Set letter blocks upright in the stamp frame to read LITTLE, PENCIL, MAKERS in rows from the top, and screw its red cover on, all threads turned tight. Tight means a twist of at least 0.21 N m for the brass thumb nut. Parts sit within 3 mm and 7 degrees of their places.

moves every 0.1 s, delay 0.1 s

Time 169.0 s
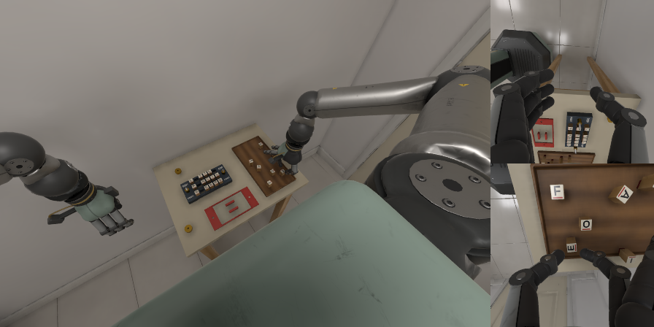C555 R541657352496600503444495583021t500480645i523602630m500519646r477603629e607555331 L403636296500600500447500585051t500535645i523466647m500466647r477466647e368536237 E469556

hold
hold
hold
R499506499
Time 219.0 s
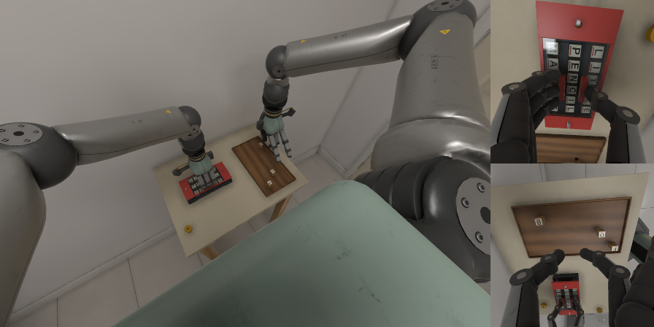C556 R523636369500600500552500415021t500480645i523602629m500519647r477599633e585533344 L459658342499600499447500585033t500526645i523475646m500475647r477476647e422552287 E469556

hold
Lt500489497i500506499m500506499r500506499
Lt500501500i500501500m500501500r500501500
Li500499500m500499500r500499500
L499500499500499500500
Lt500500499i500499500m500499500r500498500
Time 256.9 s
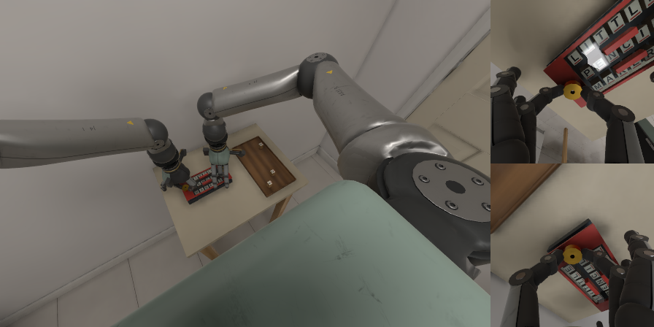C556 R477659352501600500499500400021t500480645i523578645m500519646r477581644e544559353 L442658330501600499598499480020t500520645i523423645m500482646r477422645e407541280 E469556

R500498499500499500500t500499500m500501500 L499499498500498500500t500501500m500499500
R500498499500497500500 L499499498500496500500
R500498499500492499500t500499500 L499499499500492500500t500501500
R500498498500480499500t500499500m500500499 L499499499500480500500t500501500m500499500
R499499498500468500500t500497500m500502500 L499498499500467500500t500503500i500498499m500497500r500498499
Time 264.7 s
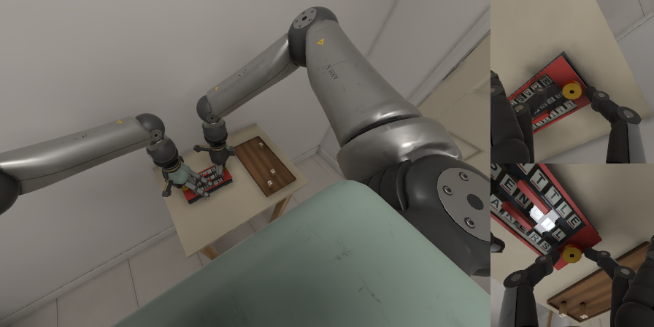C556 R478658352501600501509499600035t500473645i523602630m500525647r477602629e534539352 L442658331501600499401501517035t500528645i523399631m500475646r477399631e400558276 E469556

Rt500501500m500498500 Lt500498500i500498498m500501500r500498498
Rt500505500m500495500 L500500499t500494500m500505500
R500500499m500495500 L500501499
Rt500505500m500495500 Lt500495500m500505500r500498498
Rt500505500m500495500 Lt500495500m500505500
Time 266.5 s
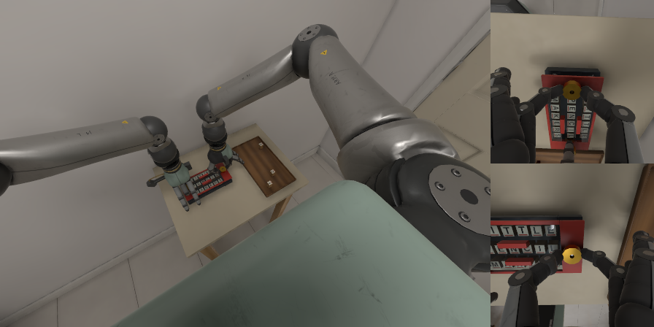C556 R477659352502600500581499558022t500479645i523587641m500519646r477586641e538546352 L442659330501600499451501587020t500519645i523412640m500481646r477414641e403551278 E469556

R499499499500553501500 L499499498501555500500e509482505
R499499499500552501500i500497502r500497501e505511500 L499499498501556500500i500503501r500504501
R499499499501552500500i500495502r500499500 L499499498501556500500i500504502r500503501
R499499499501553500500 L499499498501556499500e505492502
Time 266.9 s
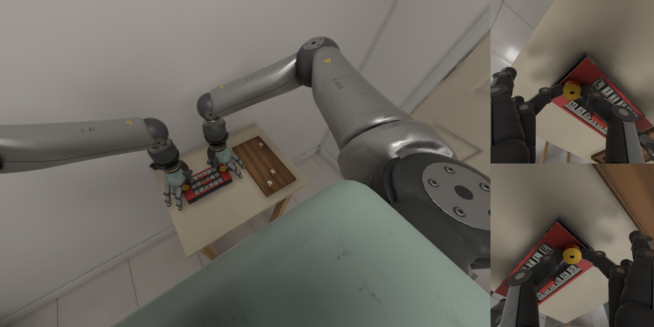C556 R477659352501600499596499473022t500479645i523583643m500519646r477580645e541552353 L442659330501600499542500591020t500520645i523418643m500482646r477420644e406543280 E469556

R499499499501553500500i500498501r500498501 L498499498501556499500e500501500
R499499499501553500500i500498501r500498501 L498499499501556499500e500500500
R499499499501552500500 L499499499501555499500e502500501
R499499499500543501500 L499499499501545500500e500502500
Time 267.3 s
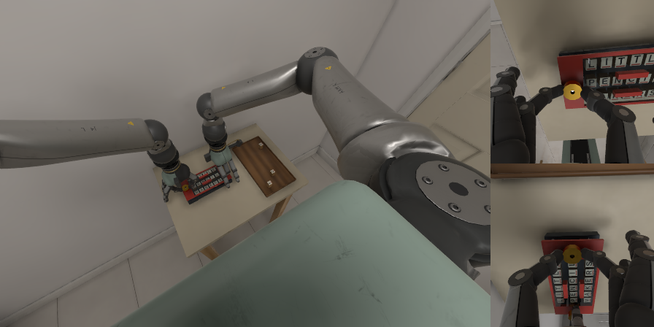C556 R477659352501600499557499418022t500479645i523580644m500519646r477579645e542557353 L442659330501600499592499538020t500520645i523421645m500482646r477422645e408541281 E469556

R499499499500532501500 L499499499501535500500e499505500
R499498499501518500500 L499499499500520500500
hold
hold
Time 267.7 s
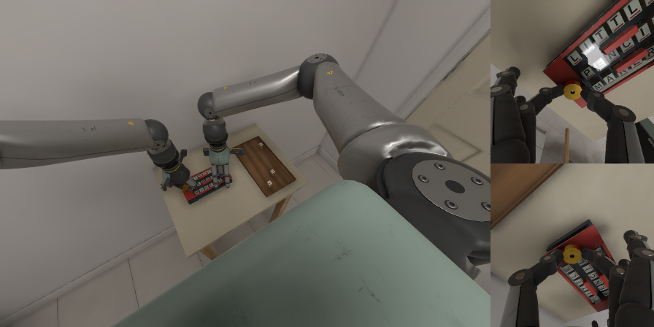C556 R477659352501600499501499400022t500479645i523578645m500519646r477578645e544560353 L441659330501600499597499477020t500520645i523422645m500482646r477422645e407541281 E469556

hold
Rt500506498m500491497 Lt500494498m500508497
R499498499500499500500t500499500m500499500 L499498499500499500500t500501500m500501500
R499498499500496500500m500501500 L499498499500496500500m500499500
R499498499500492500500t500499500 L500498498500492500500
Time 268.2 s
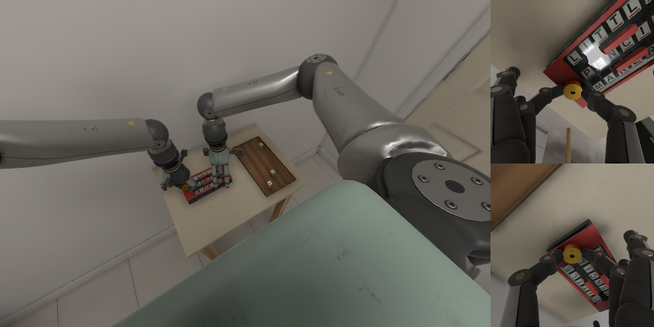C556 R477659352501600500501500400023t500479645i523578645m500520647r477578645e543560353 L441659331501600499597499477022t500522645i523422645m500482646r477422645e408541281 E469556

R500498499500481500500t500499500 L500498498500481500500t500500499m500499500
R500499499500468500500t500498500m500500499 L500499499500468500500m500499500
R501499498500456500500t500495500i500502499m500504499r500502499e494490501 L500499499500455500500t500504500i500498499m500495500r500498499
R500499498500449500500t500496500i500513493m500505500r500513493 L500499499500446500500t500504500i500487493m500494500r500488494
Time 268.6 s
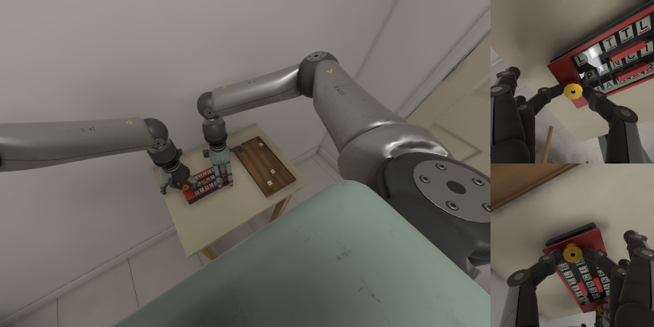C556 R477659352501600499529499404026t500477645i523578645m500521647r477578645e543558353 L441659330501600499600499505026t500524645i523422645m500480646r477422645e406543280 E469556

R500499499500445499500t500497500i500516490r500514492 L501499498499442500500t500504500i500484491r500483491
R500499499500444499500i500516490m500502500r500514492 L501499499499442501500t500502500i500485491m500498500r500486492
R500499498499445500500t500499500i500512491r500513491 L500499499499442501500i500489492r500488491
R501499498499445500500i500508494r500510492e493487500 L501500499500441501500i500492494
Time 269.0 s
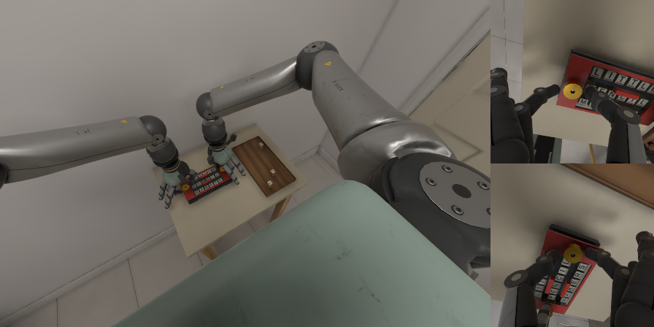C556 R477659352501600500584499445034t500474645i523590638m500525646r477589639e541553353 L442658330502600499571500570034t500527645i523409638m500475646r477408638e403551278 E469556

R501499499500446500500i500506495 L501500499500442501500r500493494
R500499499500446500500i500504497r500504496 L500499499499442500500i500496496
R500499498500445500500r500503498 L500499499499442500500
R500499498500445499500 L500499499500442501500e501504500
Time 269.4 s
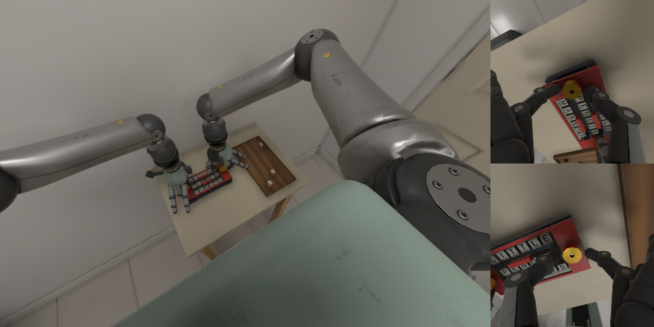C556 R477658352501600500594499534035t500473645i523601630m500526646r477599633e539547353 L442658331501600499480501598035t500527645i523399631m500475646r477399630e400558276 E469556

R500499499500445499500r500504497 L500499499500442501500e502498502
R500499499499447500500 L500499499499444500500e502498502
R500499499499455500500 L500500499499452500500e502497501
R500499499500468500500 L500499499500466500500e501495501
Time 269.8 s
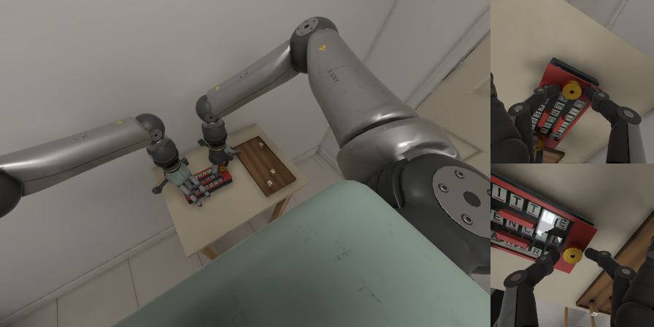C556 R477658352502600500539500592035t500473645i523602629m500526646r477602629e536542352 L442658331501600499412502548035t500527645i523398629m500475646r477398630e400559276 E469556

R500499499500483500500 L500499498500481500500
R501499499500494500500
hold
hold
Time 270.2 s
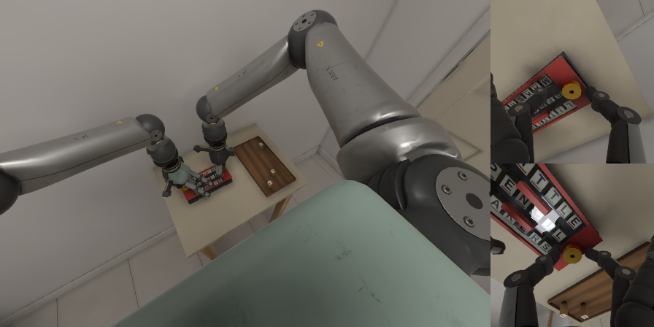C556 R477659352502600500509500600035t500473645i523602629m500526646r477601630e535540352 L442658331501600500401501516035t500527645i523398629m500475646r477398630e400558276 E469556

Rt500501500m500499500 Lt500498500m500501500
Rt500505500m500496500 L501500499t500495500m500504500
R500500499
Rt500505500m500496500 Lt500495500m500504500
Rt500505500m500496500 Lt500495500m500504500
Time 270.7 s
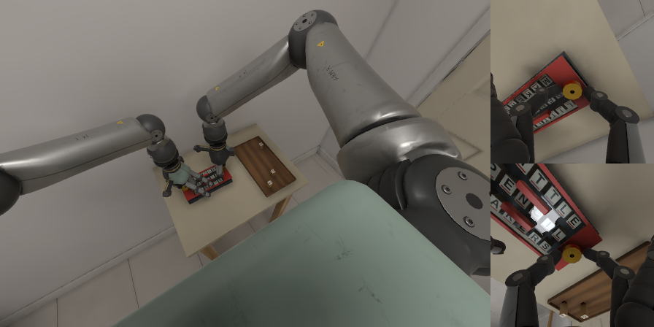C556 R478659352501600500509500600029t500476645i523602629m500523646r477601630e535540352 L442658331501600499401502517029t500524645i523398629m500477646r477398630e401558276 E469556

Rt500499500m500496500 Lt500495500m500504500
R500499499500499500500t500499500m500499500 Lt500501500m500504500
R500499499500500500500t500505498i500499501m500494498r500501499 Lt500498499m500504499
R500499499500507500500t500510497i500495504m500488496r500498502 L500499499500506500500t500493497i500503503m500510496r500504503
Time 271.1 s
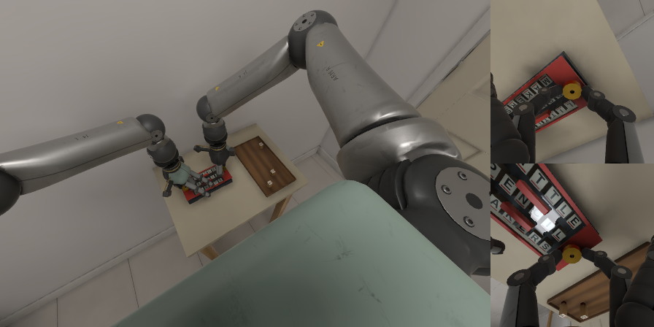C556 R478659352501600500508500600026t500477645i523602629m500521647r477601630e535540352 L442658331501600499401502517024t500522645i523398629m500480647r477398630e401558276 E469556

R500499499500515500500t500513496i500494505m500483494r500494505 L500499499500515500500t500488496i500506505m500516494r500506505
R500499499501527500500i500494505r500492506 L500499499501527500500t500488496i500506505m500516494r500506505
R500499499501538500500t500512496i500494505r500492506 L500499498501538500500t500488496i500506505m500516494r500506505
R500499499501545500500t500512496i500494505r500493505 L500499498501547500500i500506505r500506505
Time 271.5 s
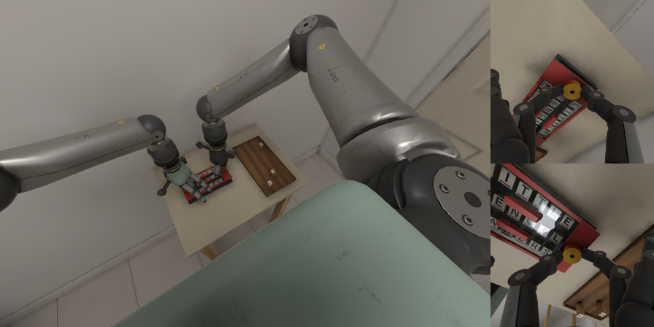C556 R478659352502600500531500595023t500479645i523597634m500519646r477596635e536542352 L442658331501600499408501538020t500520644i523402633m500482646r477403634e401557277 E469556

R500499499500550501500i500493505r500493504e504510501 L500499498501554499500i500507505r500507505e505483506
R500499499500552501500r500494504 L500498498501557499500i500507505r500507504
R500499498501552500500r500495503 L500499498501558500500i500507504
R500498498501553500500i500497502r500495503 L499499498501558500500i500506504r500505503
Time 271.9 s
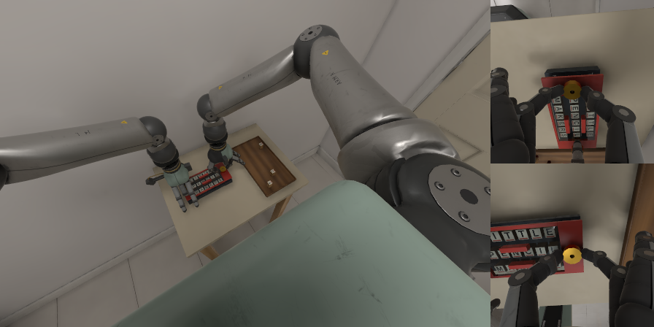C556 R477659352501600499586499551023t500479645i523590640m500519646r477587641e538546353 L442658331502600500460501592020t500520644i523409639m500482646r477411640e403550278 E469556

R500499499500552500500 L499499498501556500500i500505503r500507504
R500499499500551500500 L499499498501556500500i500505502r500507504
R500499498501552500500 L499499498500557499500i500502501r500504502e514481506
R500499499501553500500 L499499498500558499500i500502501r500503501
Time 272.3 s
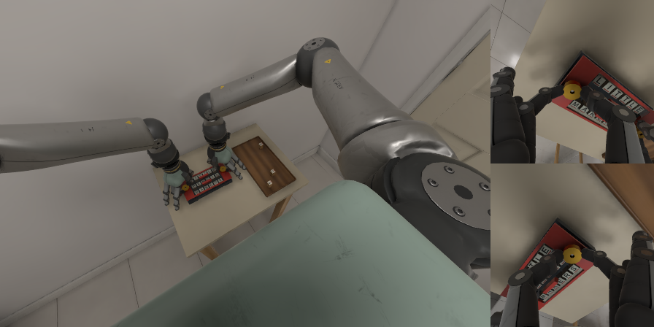C556 R477659352501600499597499476023t500479645i523587641m500519646r477583643e541552353 L442658330501600500543500590020t500520644i523417643m500482646r477418643e406543280 E469556

R500498499500552500500e501509500 L499499498501558500500i500504502e507491503
R499499499500552500500 L499499499502557499500i500503501r500502501e500500500
R499499499501551500500 L499499499501555499500e500500500
R499498499501542500500 L499499499501546500500i500502501e499503500
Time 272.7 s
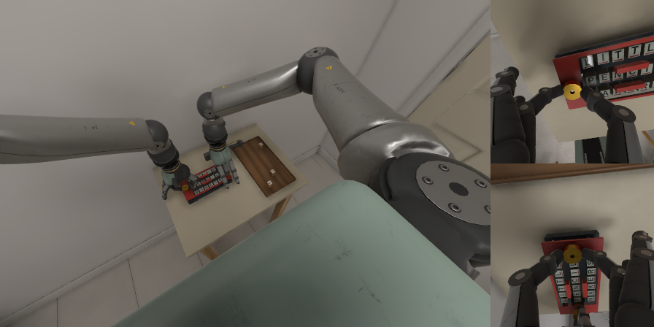C556 R477659352501600499543499410023t500479645i523587641m500520646r477583643e543556353 L442658330501600499599499515020t500520644i523421645m500482646r477421645e409538281 E469556

R499498499501532500500 L499499499501535500500
R499499499500517500500 L499499499500519499500
hold
L499499498500501500500
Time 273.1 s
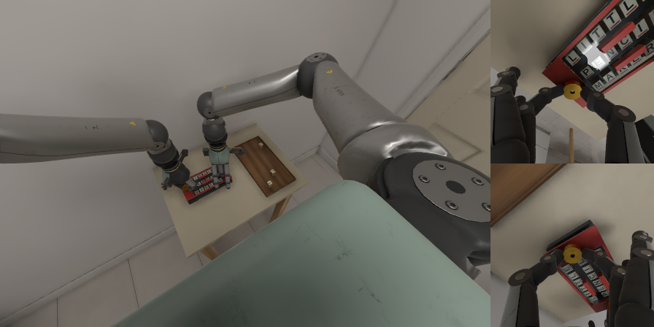C556 R477659352501600499506499400023t500479645i523587641m500520646r477583643e543559353 L442659331501600499596499473020t500520645i523422645m500482646r477422645e410538281 E469556

R500498499501500500500
hold
hold
R499499499t500508497m500487495 Lt500491497m500512496
R499498499500499500500t500503499m500495499 L500498499500499500500t500497499m500504499
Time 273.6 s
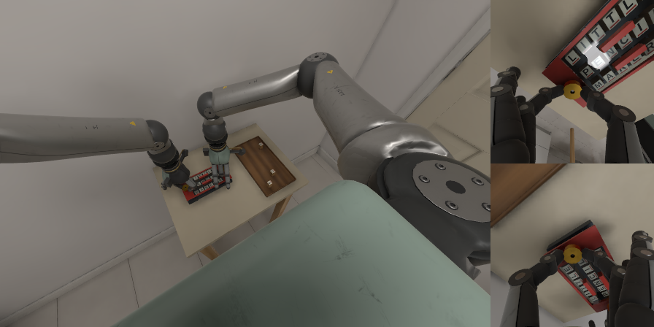C556 R477659352501600499505499400023t500479645i523587641m500520646r477583643e544559353 L442658330501600499596499472020t500520645i523422645m500482646r477422645e410538281 E469556

R499498499500497500500t500499500m500500501 L500498499500496500500t500501500m500499500
R499498499500492500500m500501500 L500499499500492500500
R500498498500481500500t500499500 L499498499500481500500t500501500
R500499498500468500500t500499500m500500499 L499498499500468500500m500499500
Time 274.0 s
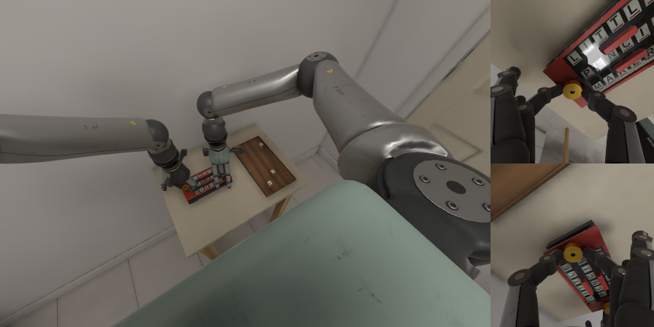C556 R477659352501600499511499401026t500478645i523587641m500522647r477583643e543558353 L442658330501600499598499478024t500522645i523422645m500480646r477422645e410538281 E469556

R500499498500456500500t500497500m500502499 L500499499500458500500t500503500m500497500
R500499498500447500500t500496500m500503500e492488501 L500499499500452500500t500503499m500496499
R500499498500444500500t500496500i500505496r500507496 L500499499500450501500t500504499m500497500
R500499498500443500500i500508494r500512493 L501499498499449501500t500502500i500490495r500490495
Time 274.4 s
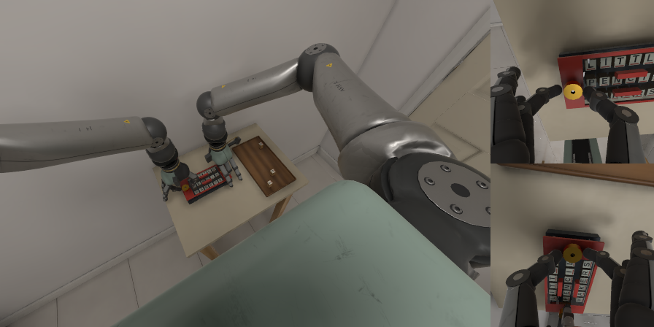C556 R477658352501600500575499434031t500476645i523587641m500524646r477583643e542554353 L441657331501600500589499546030t500525645i523422645m500477646r477422645e405543280 E469556

R501499498500444500500t500498500i500512491m500501500r500515490 L501499498499449500500i500486492m500498501r500486492
R501499499500442499500i500511492r500512491 L500500499499448500500i500486492r500483489
R500499499500443499500i500508494m500501500e490488499 L500500499499450501500i500488491r500485489
R500499499499443500500i500504496r500505495 L500499498500450501500i500490492r500489492
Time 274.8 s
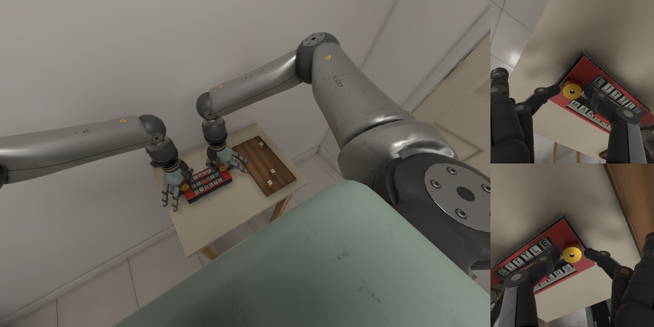C556 R477658352502600500599498513034t500473645i523599632m500525646r477598633e540549353 L441657331502600499532500595033t500527645i523408638m500475647r477407637e402550278 E469556

R500499499499443500500i500502498 L500499499500448501500i500491493
R501500498500446500500i500502498e490487498 L500500499499449500500r500497497
R500499499500453500500r500502498 L500499499499449500500
R500498499500465500500 L500499498500449501500i500499499e499506498
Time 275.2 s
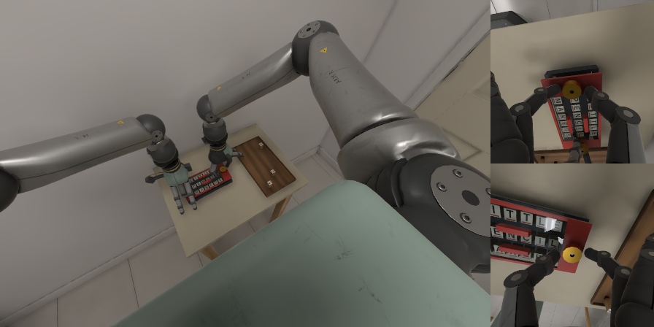C556 R478659352501600500565499576034t500473645i523600632m500525646r477601630e537544353 L442658331501600499466501594034t500527645i523398630m500475647r477399630e401557277 E469556

R500499499500481500500 L500499499500449501500r500499499e502501502
L501499499499451500500t500501500e503499503
L501499499499458500500e502499501
L500499499500469500500
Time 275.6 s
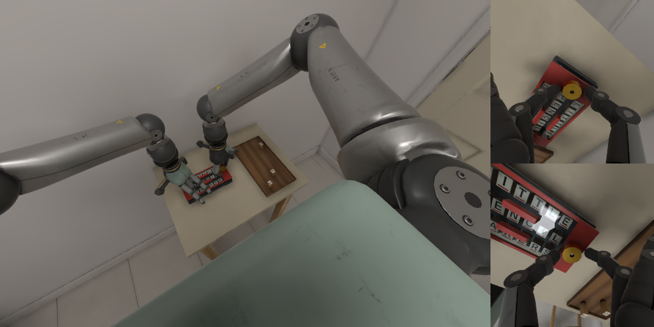C556 R478658352501600500536500593035t500473645i523601631m500525646r477602629e536541352 L442658331501600499407502538034t500527645i523398629m500475647r477398629e400558276 E469556

L500499499500483500500
hold
hold
hold
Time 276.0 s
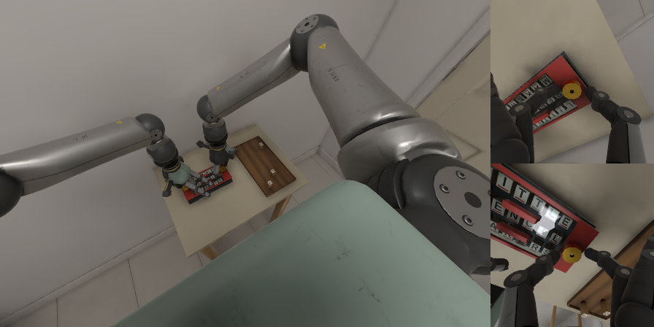C556 R478659352501600500536500593035t500473645i523601631m500525646r477602629e536542352 L442658331501600499401502516034t500527645i523397629m500475647r477398629e400559276 E469556

L500499498501521500500
L500499498501542500500
L500499498501547500500e505487506
L500499499500539500500
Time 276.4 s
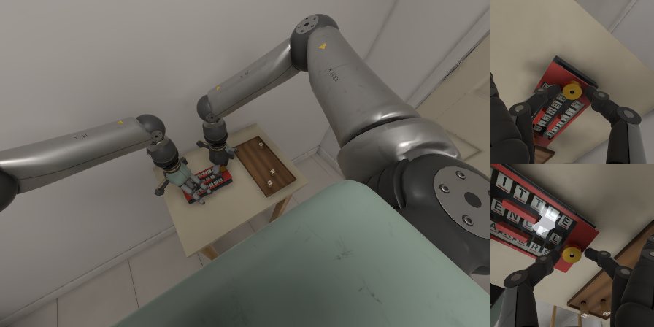C556 R478659352501600500536500593035t500473645i523601631m500525646r477602629e536542352 L442658330501600499411501546034t500527645i523397629m500475647r477398629e401557276 E469556

L499499499500523499500
L500499499500509499500
hold
hold
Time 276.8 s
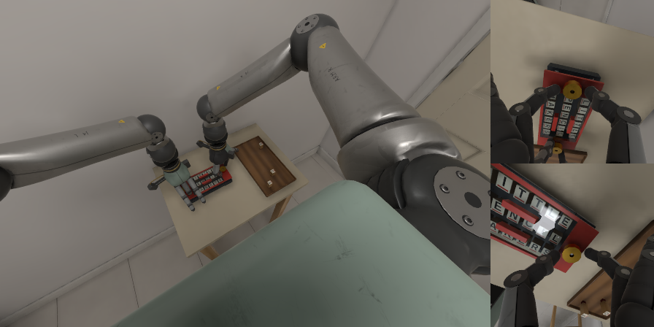C556 R478658352501600500536500593035t500473645i523601631m500525646r477602629e536541352 L442658330502600499435502576034t500527645i523397629m500475647r477398629e401554277 E469556

R500499499500498500500t500501500i500502498m500499500 L499500499501498501500t500498500m500502500
R500499499500496500500t500505500m500495500 L499500499502498502500t500495500m500505500
hold
R500499498500499500500t500505500m500495500 Lt500495500m500505500
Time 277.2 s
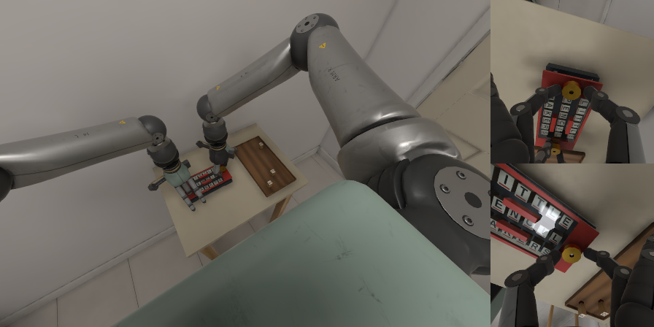C556 R478658352501600500533500594030t500475645i523600631m500523646r477602629e536541352 L441658331500600501434500575029t500525645i523397629m500478647r477398629e401554277 E469556

Rt500505500m500495500 Lt500495500m500501500
Rt500505500m500495500 L500499499500499500500t500495500
Rt500501500m500499500 Lt500499500m500503499
R500499499500501500500t500504498i500501499m500492497r500499502 L500500498500500500500t500496499i500502502m500510497r500502502
